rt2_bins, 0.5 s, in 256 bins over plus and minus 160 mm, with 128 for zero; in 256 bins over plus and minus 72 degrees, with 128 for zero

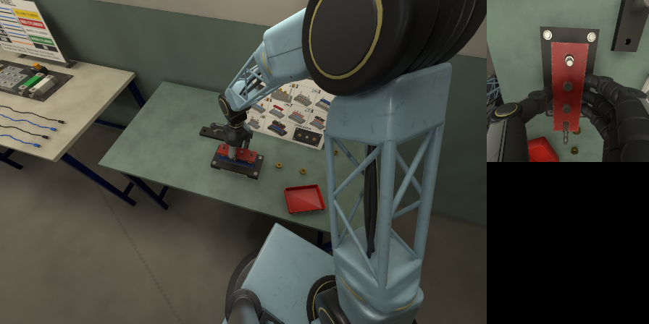R 391 518 106, 0 0 -100, 97 25 0, 47, tips 0 -37 176, 30 33 178, 0 34 178, -30 34 178. Camera -3 239 821, 43 27 -86, 53 -85 0

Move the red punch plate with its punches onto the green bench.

0 128 128 144 128 128 128 204 128 136 124 128 121 126 128 121 126 128 121 126
